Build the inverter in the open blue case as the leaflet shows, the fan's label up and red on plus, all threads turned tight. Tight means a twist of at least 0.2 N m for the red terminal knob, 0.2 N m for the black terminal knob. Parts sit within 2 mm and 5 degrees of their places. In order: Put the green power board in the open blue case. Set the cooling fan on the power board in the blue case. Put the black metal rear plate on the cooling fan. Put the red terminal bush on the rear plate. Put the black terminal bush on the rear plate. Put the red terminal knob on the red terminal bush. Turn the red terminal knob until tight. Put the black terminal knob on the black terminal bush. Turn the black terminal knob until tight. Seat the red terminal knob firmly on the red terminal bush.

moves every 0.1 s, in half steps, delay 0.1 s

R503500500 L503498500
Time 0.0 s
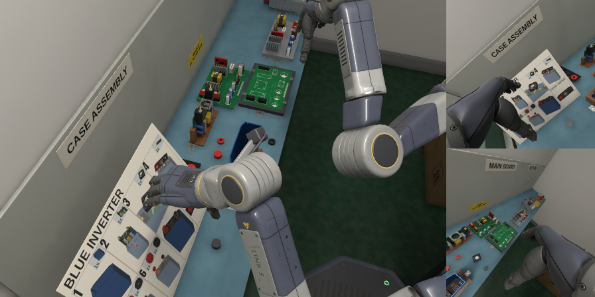C551 R550636444489599501509500600096t515488623i521606624m504606625r487607622l472604602e565628353 L484654344497600509589506454096t515512623i521394624m504394625r487393622l472396602e527658273

R503496500 L503494500
R504484501e499486501 L503484500e499486501
R503470503e499472501 L503472503e501472501
R503460503e499460501 L503458503e501460501
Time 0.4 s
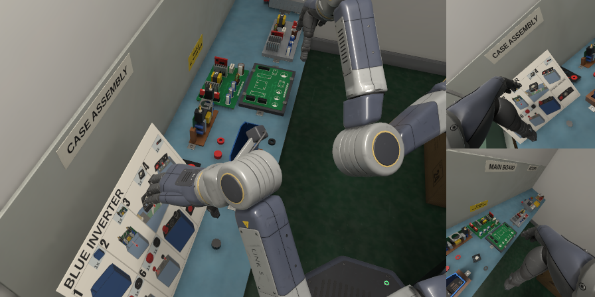C551 R550633444489599501509500600096t515488623i521606624m504606625r487607622l472604602e565625354 L484651344498600509589506454096t515512623i521394624m504394625r487393622l472396602e527655273

R504452501e499454501 L504450501e499452501
R503446500e499452504 L503444500e496450502
R503450500e499456504 L503450500e497454503
R503458500e499460501 L501456501e500458503
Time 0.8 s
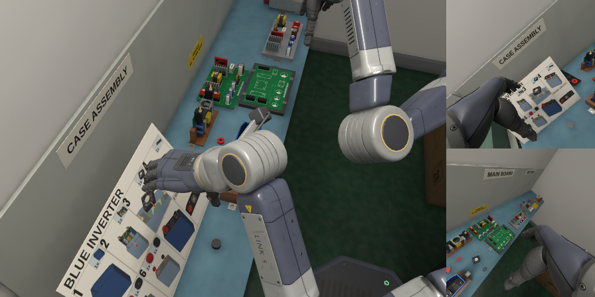C551 R550622444489599501509500600096t515488623i521606624m504606625r487607622l472604602e565614354 L484640344497600509589506454096t515512623i521394624m504394625r487393622l472396602e526644274

R501458501e499458501 L501456501e500458500
R501458501e499458501 L504456501e500458500
R504456501e499458501 L504456501e500458500
R504456501e499458501 L503458500e500458500
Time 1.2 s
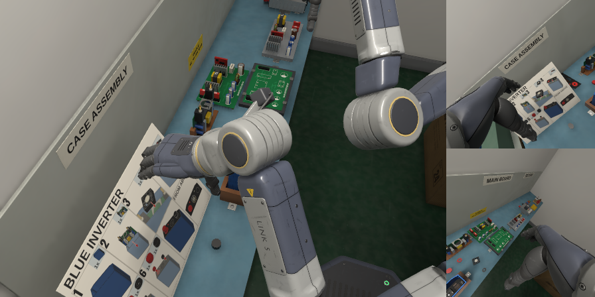C551 R550612444489599501509500600096t515488623i521606624m504606625r487607622l472604602e565605354 L484631345497600509589506454096t515512623i521394624m504394625r487393622l472396602e526635274

R503460500e499460501 L503458500e500460500
R503462500e500462500 L503460500e501462501
R503462500e500462500 L504462501e501462501
R504468501e500464500 L503468503e503466500
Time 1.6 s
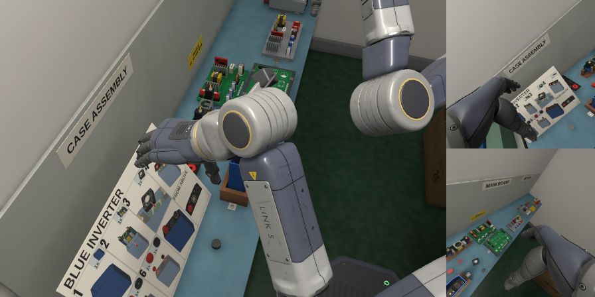C551 R550604444489599501509500600096t515488623i521606624m504606625r487607622l472604602e565596354 L484622344498600509589506454096t515512623i521394624m504394625r487393622l472396602e527626274

R504482501e500478500 L501480501e503478500
L503492500
R501498501
hold
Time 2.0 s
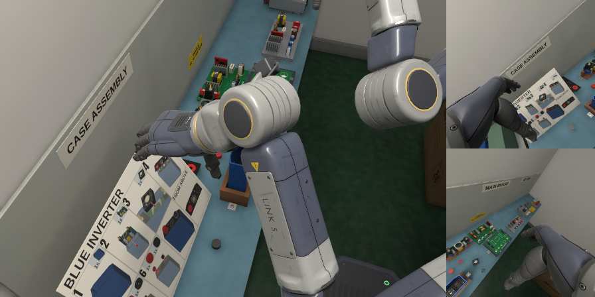C551 R550602444489599501509500600096t515488623i521606624m504606625r487607622l472604602e565594353 L484620344498600509589506454096t515512623i521394624m504394625r487393622l472396602e527624273

hold
hold
hold
L506496500
L505498497 B502499500
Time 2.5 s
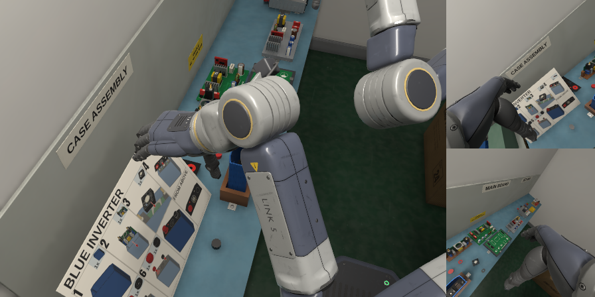C551 R550601444489599501509500600096t515488623i521606624m504606625r487607622l472604602e565593353 L484620344498600509589506454096t515512623i521394624m504394625r487393622l472396602e527623273

L505498494 B503498500
L507500495 B503497501
L507500495 B504496501
L511498491 B505495500
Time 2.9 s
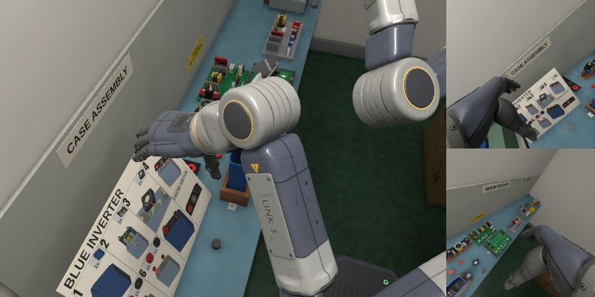C551 R549601445489599501509500600096t515488623i521606624m504606625r487607622l472604602e564593355 L484620344498600509589506454096t515512623i521394624m504394625r487393622l472396602e527624274

L512496489 B506495500
L512498489 B506494501
L512498487 B507494501
L515498484 B508493501
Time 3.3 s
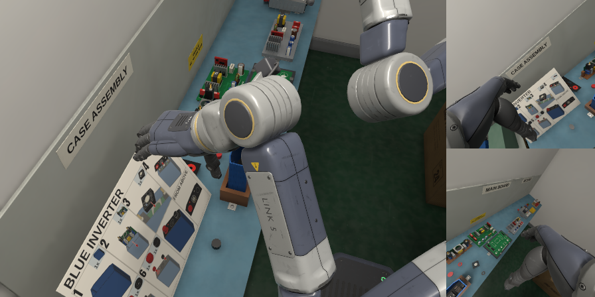C551 R547601448489599501509500600096t515488623i521606624m504606625r487607622l472604602e562593358 L484620344497600509589506454096t515512623i521394624m504394625r487393622l472396602e526625275

L516498482 B509492501
L514498481 B510492501
L516498482 B510492501
L517498481500502500500 B510491501
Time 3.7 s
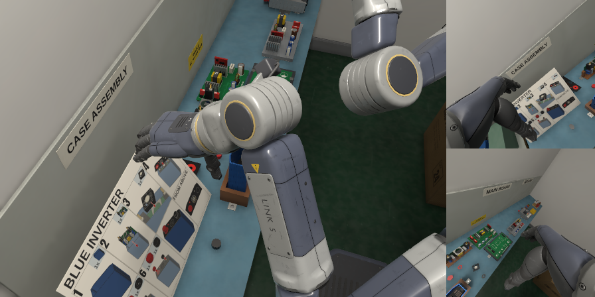C551 R544601452489599501509500600096t515488623i521606624m504606625r487607622l472604602e559593363 L484620344497600509589507455096t515512623i521394624m504394625r487393622l472396602e525627276

L517498478 B511490501
L520498478 B512490501
L520498478 B512490501
L517500478 B512489501
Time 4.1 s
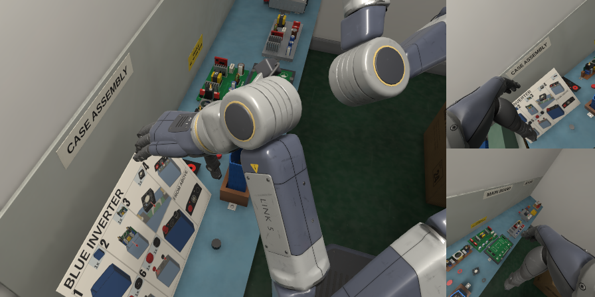C551 R540601458489599501508500600096t515488623i521606624m504606625r487607622l472604602e556593368 L484620344497600509589507454096t515512623i521394624m504394625r487393622l472396602e525629279

L518498476 B512489501
L520498475 B512489502
L520498475e513504479 B512489502
L521498473 B513489501
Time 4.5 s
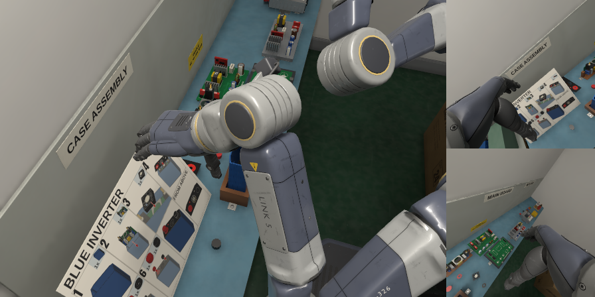C551 R536601464489599501508500600096t515488623i521606624m504606625r487607622l472604602e552593374 L484620344497600509589507455096t515512623i521394624m504394625r487393622l472396602e524630281

L521498473 B513489501
L520500475500502500500 B513489501
L518498476 B513489501
L520498478 B513489501
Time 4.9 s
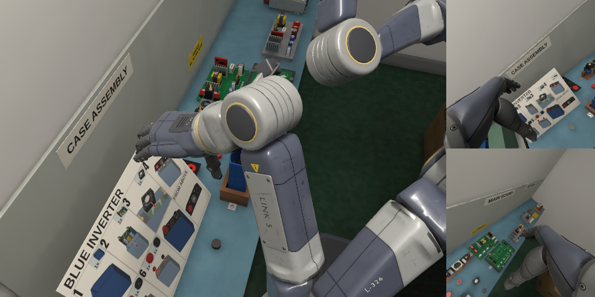C551 R532601470489599501508500600096t515488623i521606624m504606625r487607622l472604602e548593380 L484620344497600510589507454096t515512623i521394624m504394625r487393622l472396602e524632283

L521498476 B512489502
L520498475 B512489502
L518498476 B512490501
L519498479 B511490501
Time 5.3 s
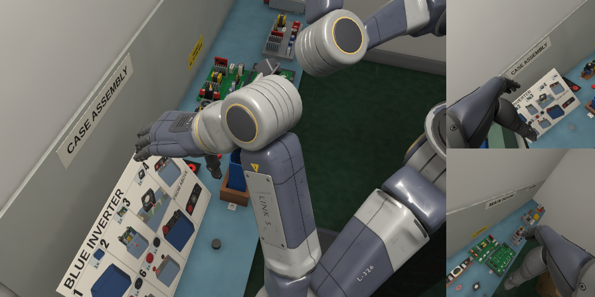C551 R528601475489599501507500600096t515488623i521606624m504606625r487607622l472604602e545593386 L484620344497599510589507455096t515512623i521394624m504394625r487393622l472396602e524634286

L517498481 B510491501
L516498479 B510491501
L517498481 B510492501
L516500482499502499500 B510492501
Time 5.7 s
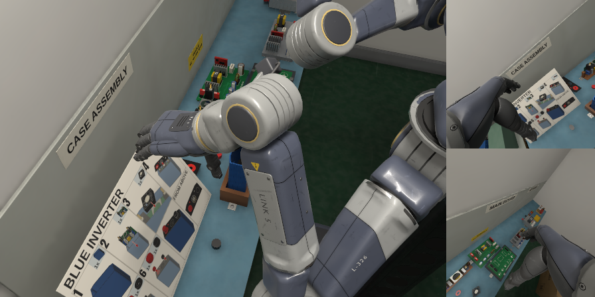C551 R525601480489599501507500600096t515488623i521606624m504606625r487607622l472604602e542593391 L484620344497599510589507455096t515512623i521394624m504394625r487393622l472396602e524635289

L515498484 B509492501
L513498485 B508493501
L513498488 B507494501
L513498488 B506494500
